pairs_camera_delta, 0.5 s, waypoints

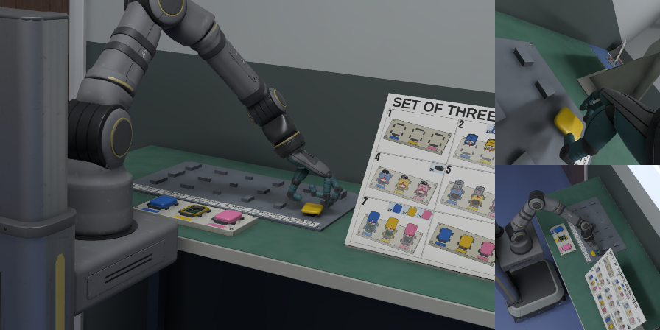R 131 78 1650, -6 97 25, 96 12 -24, 31, tips 13 10 91, 13 69 92, 5 36 62. Base. Camera 503, 6 -97 -25

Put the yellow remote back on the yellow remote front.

position x=-1 y=+14 z=+4 rotation rx=+0.0 ry=-0.5 rz=-0.1 grip=+1 thumb thumb_x=+0 thumb_y=-1 thumb_z=+0 index index_x=+0 index_y=+1 index_z=+0 middle middle_x=+0 middle_y=+0 middle_z=+1 | base forward=+0 left=+0 turn_left=+0.0
